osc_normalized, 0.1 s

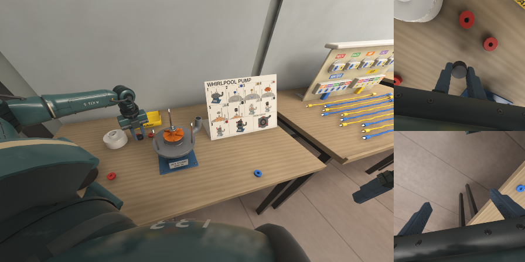R 383 -279 206, 0 0 -100, 0 100 0, 110. L 373 499 76, -1 0 -100, 88 -48 -1, 27. Base. Head 29 41. Camera 103 40 507, 66 36 -66, 48 -88 0

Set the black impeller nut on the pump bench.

[0.000, 0.000, 0.000, 0.000, 0.000, 0.000, -1.00, 0.000, 0.016, -0.112, 0.006, -0.005, -0.128, 0.75, 0.000, 0.000, 0.000, 0.000, 0.000]
